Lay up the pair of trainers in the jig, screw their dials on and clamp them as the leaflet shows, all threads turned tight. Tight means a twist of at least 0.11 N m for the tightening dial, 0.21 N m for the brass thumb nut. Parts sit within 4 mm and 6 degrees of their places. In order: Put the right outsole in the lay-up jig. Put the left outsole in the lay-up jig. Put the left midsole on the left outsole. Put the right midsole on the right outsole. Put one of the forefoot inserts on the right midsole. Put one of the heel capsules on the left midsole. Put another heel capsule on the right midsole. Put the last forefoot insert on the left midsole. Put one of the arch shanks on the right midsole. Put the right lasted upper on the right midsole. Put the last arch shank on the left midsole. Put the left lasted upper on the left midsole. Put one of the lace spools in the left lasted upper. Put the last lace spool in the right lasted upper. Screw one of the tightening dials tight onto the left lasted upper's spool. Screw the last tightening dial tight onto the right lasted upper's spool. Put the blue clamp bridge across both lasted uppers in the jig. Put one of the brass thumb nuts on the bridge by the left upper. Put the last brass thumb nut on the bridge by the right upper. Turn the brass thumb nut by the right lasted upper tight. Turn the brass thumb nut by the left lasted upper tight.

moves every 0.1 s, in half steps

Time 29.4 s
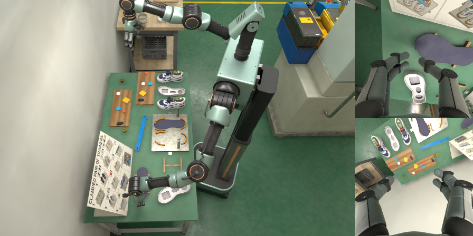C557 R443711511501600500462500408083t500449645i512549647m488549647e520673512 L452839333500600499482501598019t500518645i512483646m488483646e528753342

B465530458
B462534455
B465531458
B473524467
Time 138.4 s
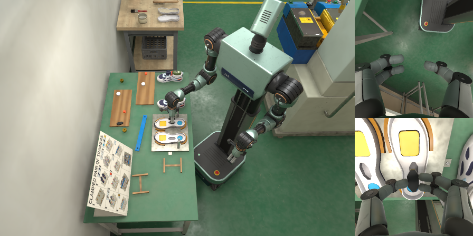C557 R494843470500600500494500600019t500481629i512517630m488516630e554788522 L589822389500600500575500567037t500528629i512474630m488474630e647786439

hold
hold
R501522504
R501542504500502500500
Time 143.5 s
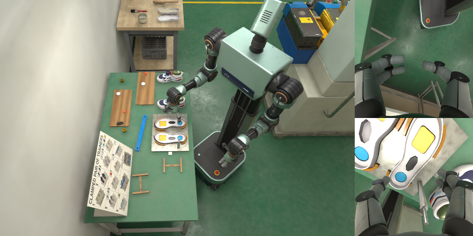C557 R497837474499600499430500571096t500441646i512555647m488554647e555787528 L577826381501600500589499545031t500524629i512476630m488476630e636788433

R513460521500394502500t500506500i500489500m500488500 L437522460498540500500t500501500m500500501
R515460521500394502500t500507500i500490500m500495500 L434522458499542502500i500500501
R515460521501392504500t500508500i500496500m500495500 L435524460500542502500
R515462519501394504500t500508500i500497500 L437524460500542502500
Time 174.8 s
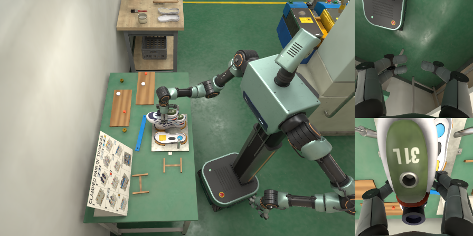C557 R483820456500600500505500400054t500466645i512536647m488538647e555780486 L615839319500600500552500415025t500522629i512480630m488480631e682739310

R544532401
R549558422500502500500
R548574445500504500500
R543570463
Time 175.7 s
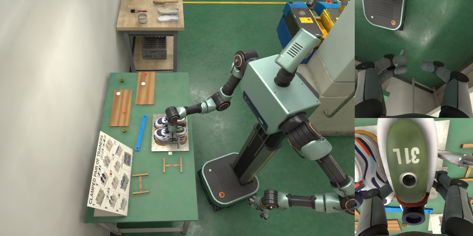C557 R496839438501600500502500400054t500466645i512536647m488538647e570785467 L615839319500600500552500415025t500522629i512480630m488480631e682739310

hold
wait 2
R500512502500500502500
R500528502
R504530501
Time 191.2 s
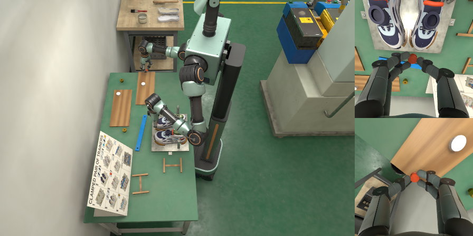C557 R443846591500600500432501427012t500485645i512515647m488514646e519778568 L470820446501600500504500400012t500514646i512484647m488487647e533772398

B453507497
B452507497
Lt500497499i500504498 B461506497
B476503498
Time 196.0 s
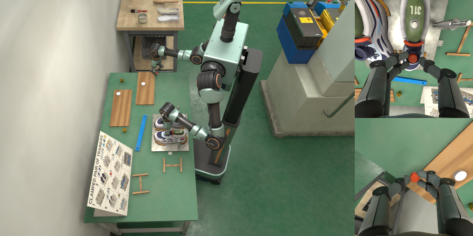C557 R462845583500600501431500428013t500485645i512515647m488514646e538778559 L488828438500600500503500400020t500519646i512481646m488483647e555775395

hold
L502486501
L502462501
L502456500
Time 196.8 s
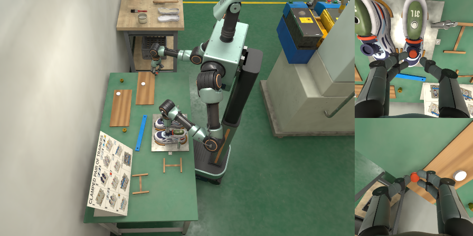C557 R462845583500600501431500428013t500485645i512515647m488514646e538778559 L488822438500600500503500400023t500520646i512480646m488481647e552773391

L504506501t500502500i500499500m500498500
L504512499
L504518499500502500500
L504518501
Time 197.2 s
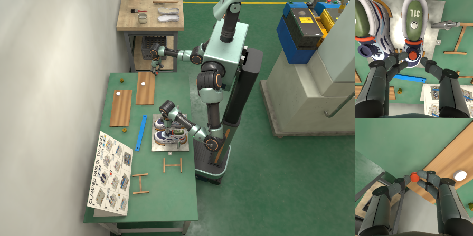C557 R462845583500600501431500428013t500485645i512515647m488514646e538778559 L488824438500600500503500400026t500522646i512480647m488480647e554774393

L504514501
L504510499
L502508500
L502508500
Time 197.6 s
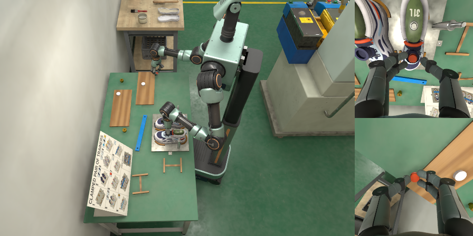C557 R462845583500600501431500428013t500485645i512515647m488514646e538778559 L489827438500600500502500400026t500522646i512479647m488479647e555774394

hold
hold
hold
Lt500494500i500505500m500506500
hold
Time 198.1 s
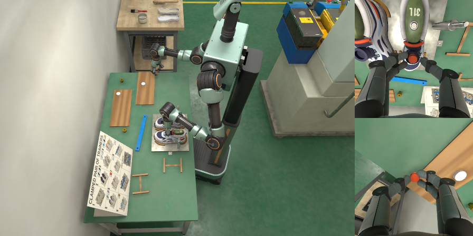C557 R462845583500600501431500428013t500485645i512515647m488514646e538778559 L489828438500600500502500400024t500521646i512480647m488480647e556775395

Lt500494500i500505500m500506500
Lt500494500i500505500m500506500
Lt500494500i500505500m500506500
Lt500494500i500505500m500506500
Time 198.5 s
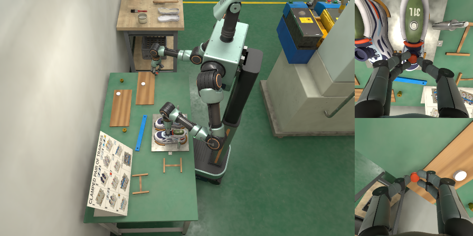C557 R462845583500600501431500428013t500485645i512515647m488514646e538778559 L489828438500600500502500400010t500513646i512486647m488488647e556775395

Lt500494499i500505500m500506499
Lt500499499i500505500m500501499
Lt500498499i500501500m500503499
Lt500496498i500502498m500505498
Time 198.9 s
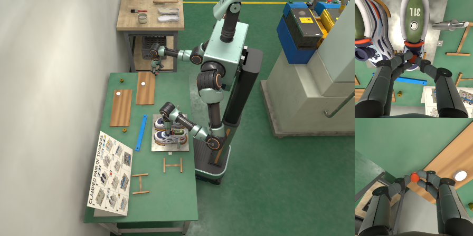C557 R462845583500600501431500428013t500485645i512515647m488514646e538778559 L489828438500600500502500400004t500510646i512490647m488489647e556775395

hold
Li500502499
hold
hold
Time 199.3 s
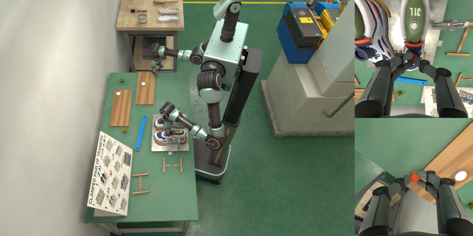C557 R462845583500600501431500428013t500485645i512515647m488514646e538778559 L489828438500600500502500400001t500508645i512490646m488490647e556775395

L502502500
L500502502
hold
L500502500
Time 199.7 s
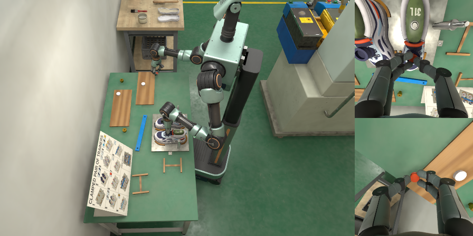C557 R462845583500600501431500428013t500485645i512515647m488514646e538778559 L488828438500600500502500400001t500508644i512490646m488490647e556775396

hold
hold
Lt500499500i500501499m500503499
Lt500505501i500497500m500498500
Lt500510501i500493500m500492500
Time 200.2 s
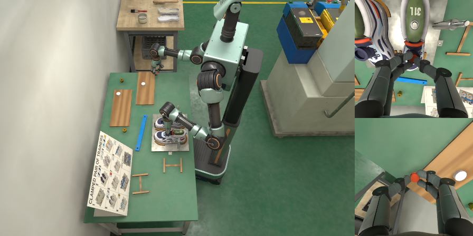C557 R462845583500600501431500428013t500485645i512515647m488514646e538778559 L488828438500600500502500400002t500509644i512489646m488490647e555775396

Lt500512501i500491500m500491499
Lt500512501
Lm500496500
Lt500502500
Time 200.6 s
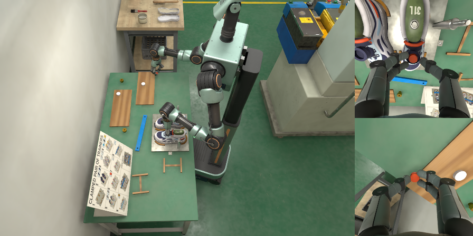C557 R462845583500600501431500428013t500485645i512515647m488514646e538778559 L488828438500600500502500400023t500521645i512481646m488482646e556775396

hold
L502484501t500499500m500499500
L502462501
L502456500
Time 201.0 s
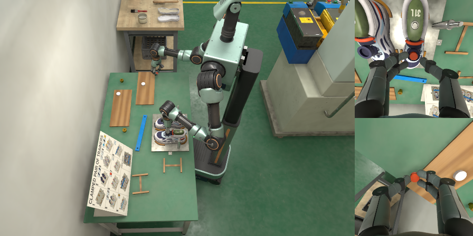C557 R462845583500600501431500428013t500485645i512515647m488514646e538778559 L488824438500600500502500400023t500521645i512481646m488481647e554774394

L502476500
L502492500
hold
hold
R529488499
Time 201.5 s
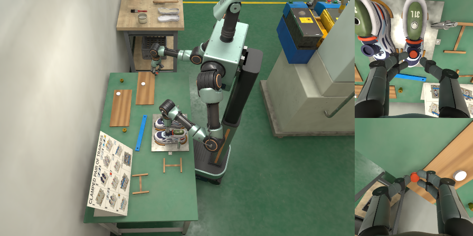C557 R462845583500600501431500428013t500485645i512515647m488514646e538778559 L488822438500600500502500400023t500520645i512481646m488481647e552773392

R559478496500502500500
R589468493
R603462492500504500500
R611460492
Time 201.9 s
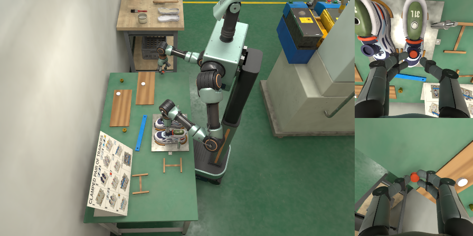C557 R478839581499600501430500429012t500485645i512515647m488514646e554785556 L488822438500600500502500400023t500520645i512481646m488481647e552773392

R613460491500504498500
R613458491498504499500
R611460492
R614460493500504498500
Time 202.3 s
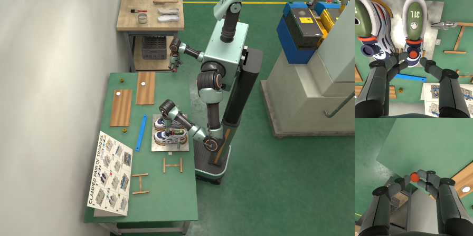C557 R501831580499600500428500431012t500485645i512515647m488514646e576788557 L488822438500600500502500400023t500520645i512481646m488481647e552773392

R611460492500504498500
R611460492500504498500
R605462493
R585468496498502499500
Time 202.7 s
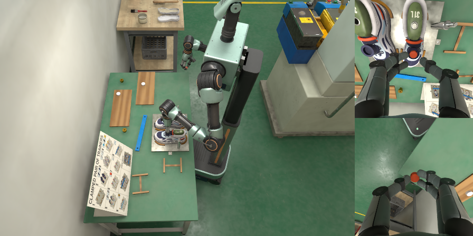C557 R523823578499600501426500432012t500485645i512515647m488514646e600783566 L488822438500600500502500400023t500520645i512481646m488481647e552773392

R563476495498502499500
R532488496
hold
hold
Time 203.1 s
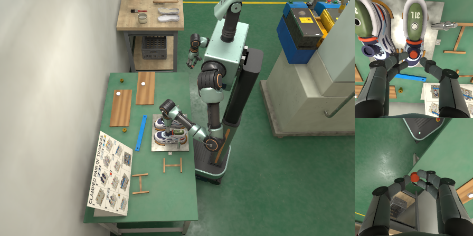C557 R532820577500600500426500433012t500485645i512515647m488514646e609777574 L489822438500600500502500400023t500520645i512481646m488481647e552773392

hold
hold
hold
R502500501
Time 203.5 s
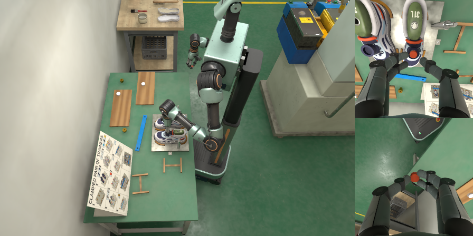C557 R531820577500600500426500433012t500485645i512515647m488514646e609777574 L488822438500600500502500400023t500520645i512481646m488481647e552773392

hold
hold
hold
B500502501
R502500500 B500510506
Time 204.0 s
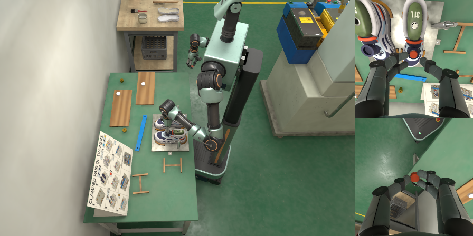C557 R531820577500600500426500433012t500485645i512515647m488514646e609777574 L488822438500600500502500400023t500520645i512481646m488481647e552773392

B500521512
L499500494500500500500 B501533518
L497502488 B501543523
B502552529
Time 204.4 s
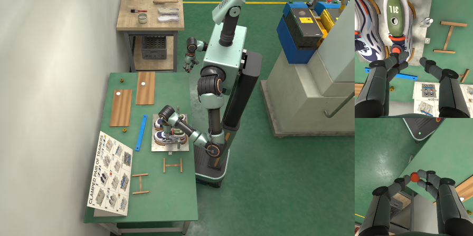C557 R524820565500600499429499430012t500485645i512515647m488514646e601777564 L487822423500600499507499400023t500520645i512481646m488481647e553773379

B501558533
B501564536
B501568537
B501571539
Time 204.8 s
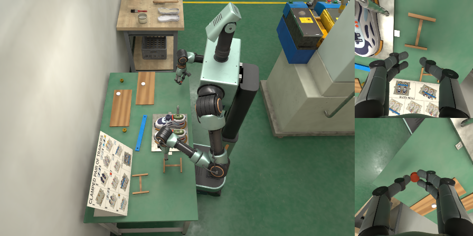C557 R508820534500600500437500423012t500485645i512515647m488514646e585777542 L486822389500600499517499401023t500520645i512481646m488481647e556774353

B501569539
B501569539
B501564536
B501557532
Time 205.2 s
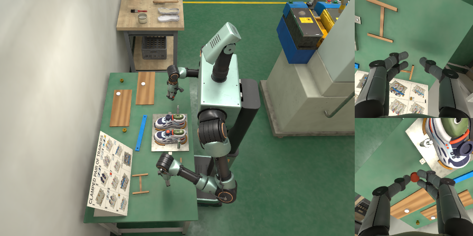C557 R494820498500600500445500416012t500485645i512515647m488514646e570777515 L488822352500600500528500404023t500520645i512481646m488481647e562774325

B501550528
B501541523
B501531518
B501521512
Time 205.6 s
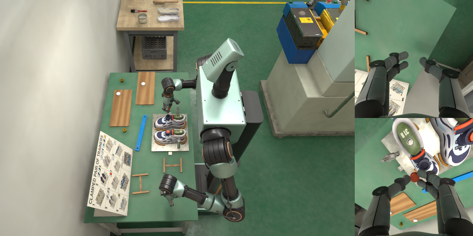C557 R488820475500600500452500413012t500485645i512515647m488514646e563777498 L493822329500600500535500406023t500520645i512481646m488481647e568774308

B500510506
hold
hold
hold
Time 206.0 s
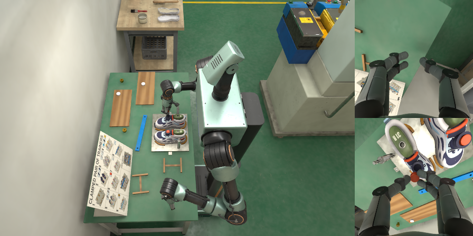C557 R488820472500600500452500412012t500485645i512515647m488514646e562777496 L494822326500600500536500407023t500520645i512481646m488481647e569774305

hold
hold
R503496485
R504494481
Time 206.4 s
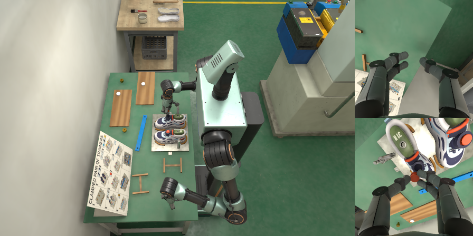C557 R488820471500600500452500412012t500485645i512515647m488514646e562778494 L494822326500600500536500407023t500520645i512481646m488481647e569774305

R504496485
hold
hold
hold
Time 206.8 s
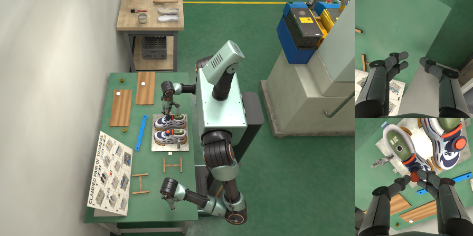C557 R488819469500600500452500412012t500485645i512515647m488514646e563780489 L494822326500600500536500407023t500520645i512481646m488481647e569774305

R500498502
hold
hold
hold
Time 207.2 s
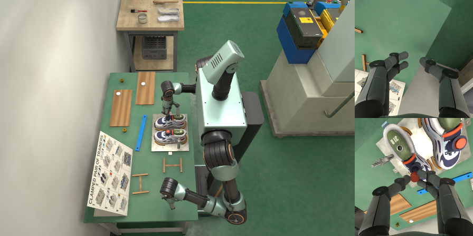C557 R488819470500600500452500412012t500485645i512515647m488514646e563780489 L494822326500600500536500407023t500520645i512481646m488481647e569774305

R502524500
R501546498
R501548498
R502532500502500501500
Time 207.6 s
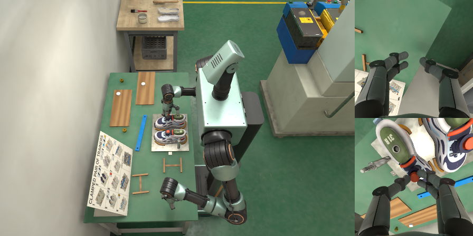C557 R488827469500600500453500412012t500485645i512515647m488514646e565780485 L494822326500600500536500407023t500520645i512481646m488481647e569774305

R502516500
hold
hold
R500500502
hold
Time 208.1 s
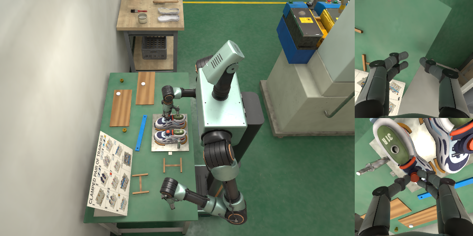C557 R488829469500600501452501412012t500485645i512515647m488514646e566781482 L494822326500600500536500407023t500520645i512481646m488481647e569774305

hold
Rt500502500i500498499m500499500
Rt500501500i500499500
Rt500499500i500501500m500501500
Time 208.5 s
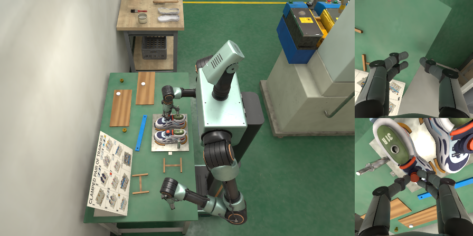C557 R488829469500600501452501412013t500484646i512515646m488514647e566781483 L494822326500600500536500407023t500520645i512481646m488481647e569774305

Rt500498500i500503500m500502500
Rt500497500i500504500m500504500
Rt500497500i500504500
Rm500503500
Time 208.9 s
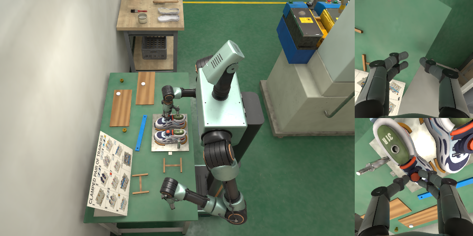C557 R488829469500600501452501412019t500481646i512518646m488517646e566781483 L494822326500600500536500407023t500520645i512481646m488481647e569774305

Rm500503500
R500494500i500502500
R500474500m500501500
R500454500i500501500
